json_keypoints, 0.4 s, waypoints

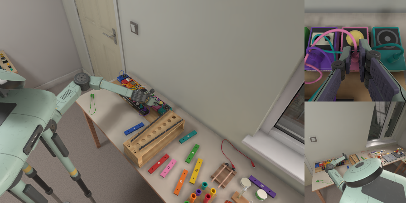R 649 -603 80, 50 -49 -72, -70 -72 0, 11. Base. Camera -392 -653 1108, 71 5 -70, 7 -100 -1
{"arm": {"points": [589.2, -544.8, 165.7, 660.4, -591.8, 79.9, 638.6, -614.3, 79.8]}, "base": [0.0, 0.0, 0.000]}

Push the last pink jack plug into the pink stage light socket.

{"arm": {"points": [589.5, -545.1, 143.5, 658.5, -593.1, 56.8, 639.5, -612.6, 56.8]}, "base": [-0.1, -0.2, 0.000]}
